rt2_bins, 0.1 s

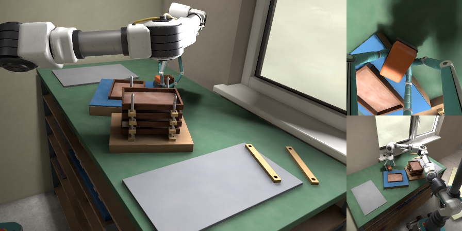R 403 -654 857, 5 10 -99, -93 -36 -8, 36, tips 0 -42 199, 5 15 194, -4 15 194. Base. Camera -738 -484 1290, 88 -17 -44, -15 -99 8

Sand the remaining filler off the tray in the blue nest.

0 128 128 128 128 128 128 225 128 128 128 128 128 128 128 128 128 128 128 128
